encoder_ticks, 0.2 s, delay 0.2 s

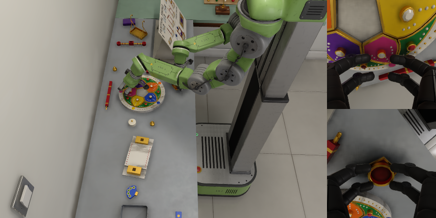R joints -23 -36 30 91 150 101 37, 292 -106 16, 2 3 -100, -70 71 0, 30, tips 19 -24 130, 18 22 130, -18 22 130, -18 -23 130. L joints -30 11 16 56 17 -71 -72, 554 -62 33, 36 -16 -92, 52 85 5, 31, tips 18 21 130, 18 -26 131, -18 -20 130, -18 20 130. Torso joints 829. Base. Camera 331 933 1269, 2 -58 -82, -100 -4 0
1790,1643,2388,3088,3749,3199,2464,30,19,-24,130,18,22,130,-18,22,130,-18,-23,130,1709,2175,2226,2690,2240,1246,1231,31,18,21,130,18,-26,131,-18,-20,130,-18,20,130,829,0,0,2048

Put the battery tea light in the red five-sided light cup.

1800,1728,2422,3038,3698,3297,2507,16,18,-22,129,18,16,128,-18,17,129,-18,-16,128,1780,2100,2322,2774,2361,1033,1187,33,18,24,130,18,-24,131,-18,-24,130,-18,24,130,829,0,0,2048
